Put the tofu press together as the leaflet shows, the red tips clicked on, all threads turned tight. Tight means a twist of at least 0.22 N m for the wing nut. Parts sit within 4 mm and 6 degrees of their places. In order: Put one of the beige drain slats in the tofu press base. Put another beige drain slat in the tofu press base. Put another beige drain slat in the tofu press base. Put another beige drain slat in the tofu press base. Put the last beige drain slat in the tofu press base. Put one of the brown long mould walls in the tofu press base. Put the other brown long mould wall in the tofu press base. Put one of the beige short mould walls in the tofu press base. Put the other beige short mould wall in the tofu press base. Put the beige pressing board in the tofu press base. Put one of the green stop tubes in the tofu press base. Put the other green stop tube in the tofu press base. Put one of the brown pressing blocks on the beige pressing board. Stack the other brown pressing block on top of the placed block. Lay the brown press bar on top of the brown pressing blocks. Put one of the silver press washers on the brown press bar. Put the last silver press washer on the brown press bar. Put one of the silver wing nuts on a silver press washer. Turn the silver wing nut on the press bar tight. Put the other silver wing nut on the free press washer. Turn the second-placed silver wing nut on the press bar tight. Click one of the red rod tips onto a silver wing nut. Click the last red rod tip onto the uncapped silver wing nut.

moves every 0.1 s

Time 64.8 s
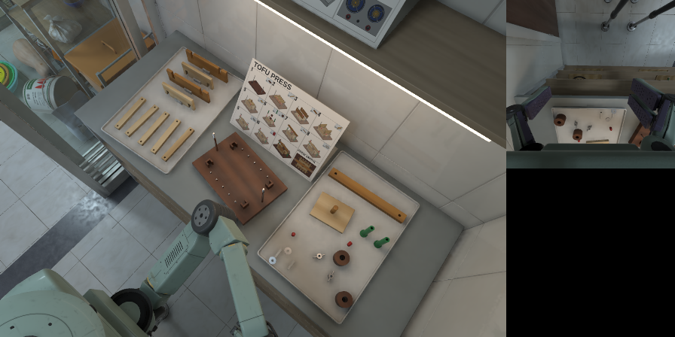C566 R504746232500600500422500563120e473718310

hold
R500497500
R500490500e500491500
R500482500e500482500
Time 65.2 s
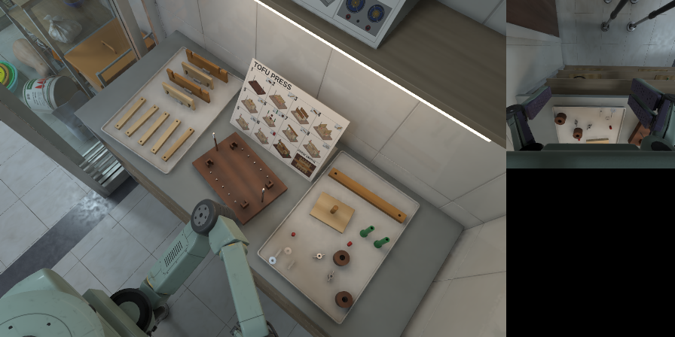C566 R504742232500600500422500563120e473717310

R500478500e500478500
R500479500e500479500
R500483500e500481501
R500491500e500489501
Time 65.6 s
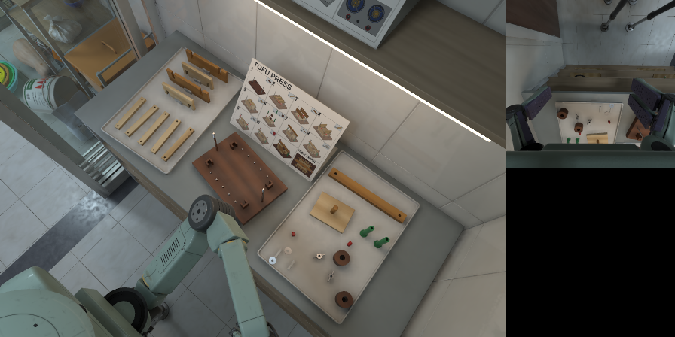C566 R504734232500600500422500563120e473707310

hold
hold
hold
hold
hold
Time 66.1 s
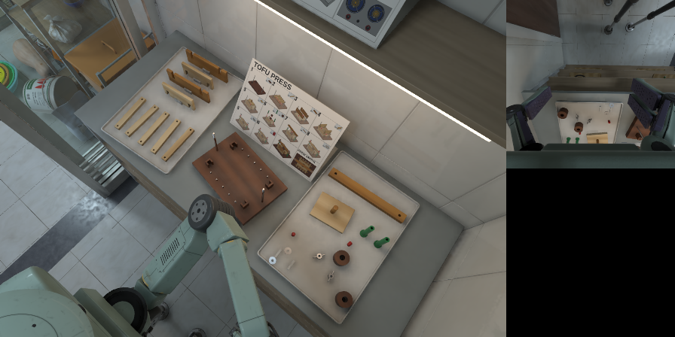C566 R504734232500600500422500563120e473707310

B501502501
B505506502
B509511503
B513516505
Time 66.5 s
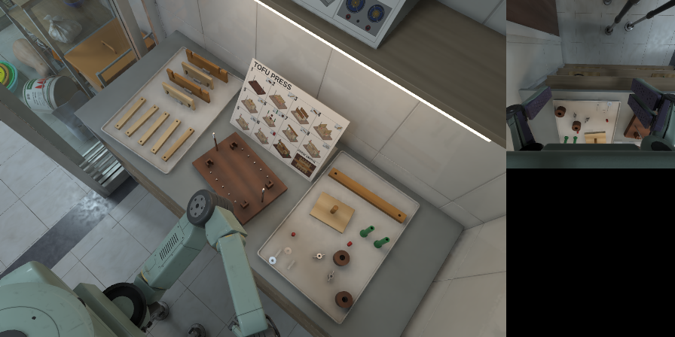C566 R503734237500600500422500562120e472707313

B517522507
B521526509
B524531510
B527534511
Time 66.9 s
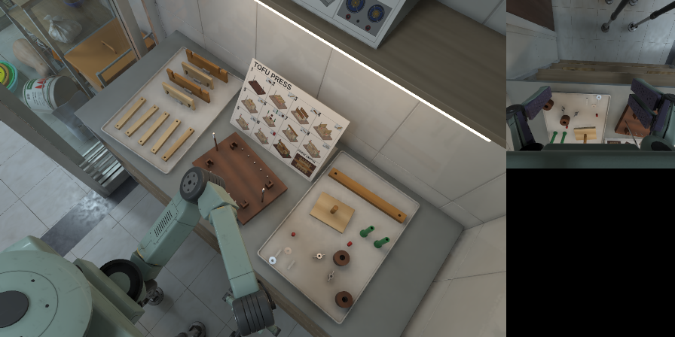C566 R499734253500600500420500561120e466707329

B529537512
B531540514
B532542514
B533542514
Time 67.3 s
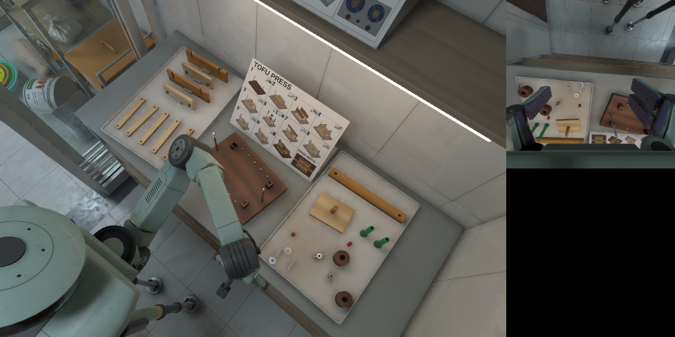C566 R492734278500600500418500557120e456707354

B534543514
B533543514
B532542514
B532540514
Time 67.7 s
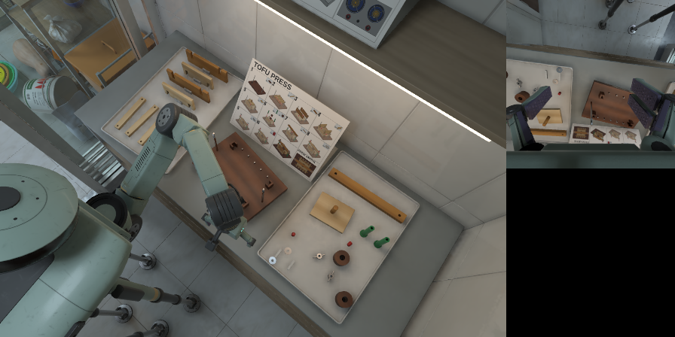C566 R483734309500600500415500553120e444707379

B530538513
B527534511
B524531510
B522527509
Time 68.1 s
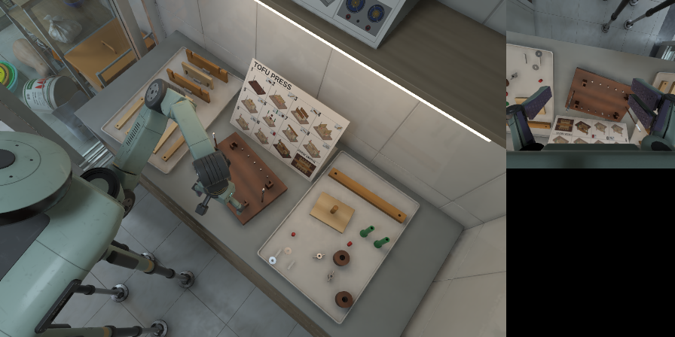C566 R475734331500600500414500551120e433707401

B518522508
B514518506
B510513504
B506508502
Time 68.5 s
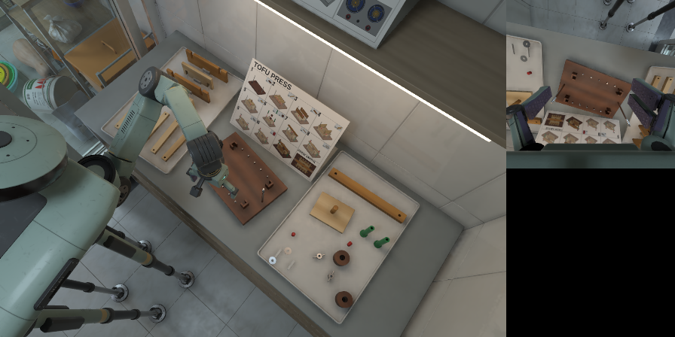C566 R471734341500600500413500549120e427707412

hold
hold
hold
hold
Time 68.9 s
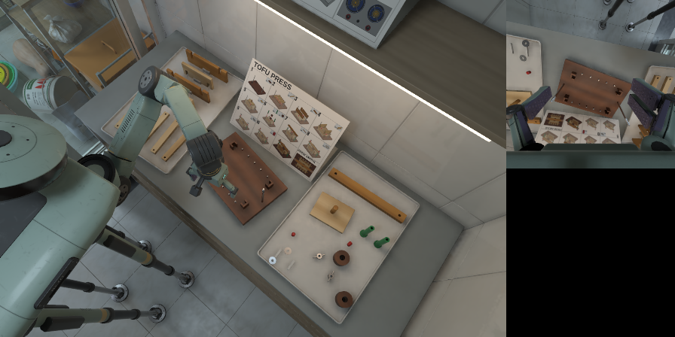C566 R471734341500600500413500549120e427707413

hold
R495505507500500500460
R489511515500501500460
R483518525500501500460
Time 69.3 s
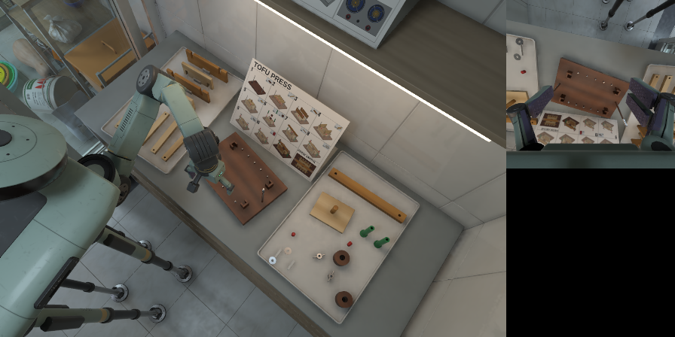C566 R468737346500600500413500550112e424709416

R477524533500502500460e460513526
R472529540500502500460e444511528
R469531544500502500460e436513526
R469532544500502501460e432512520
